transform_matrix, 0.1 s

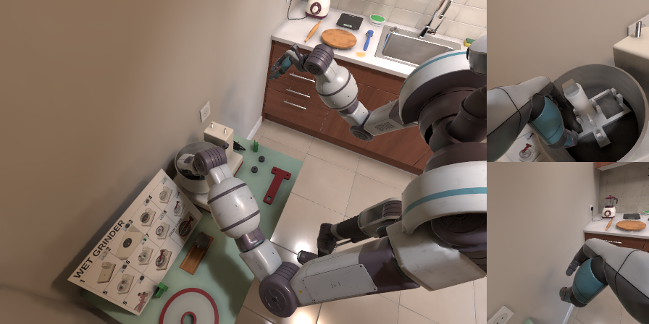R 559 -464 370, 64 10 -77, 17 -99 1, 17, tips 21 32 153, 23 84 155, 8 55 93. L 729 42 154, -1 -6 -100, -99 11 0, 34, tips 21 -20 153, 22 -94 155, 8 -55 79. Base. Camera 384 512 1030, 16 -56 -81, -94 -34 4
right matrix: 0.754 0.167 0.635 0.559 0.133 -0.986 0.101 -0.464 0.643 0.008 -0.766 0.370; gripper: 0.017; thumb: 0.021 0.032 0.153; index: 0.023 0.084 0.155; middle: 0.008 0.055 0.093
left matrix: -0.114 -0.993 -0.006 0.729 -0.992 0.114 -0.057 0.042 0.057 0.000 -0.998 0.154; gripper: 0.034; thumb: 0.021 -0.020 0.153; index: 0.022 -0.094 0.155; middle: 0.008 -0.055 0.079
base: 0.000 0.000 0.000

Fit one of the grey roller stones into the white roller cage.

right matrix: 0.755 0.168 0.634 0.559 0.133 -0.986 0.103 -0.464 0.643 0.007 -0.766 0.370; index: 0.022 0.085 0.155; middle: 0.008 0.055 0.092
left gripper: 0.037; thumb: 0.021 -0.017 0.153; index: 0.022 -0.095 0.155; middle: 0.008 -0.055 0.080
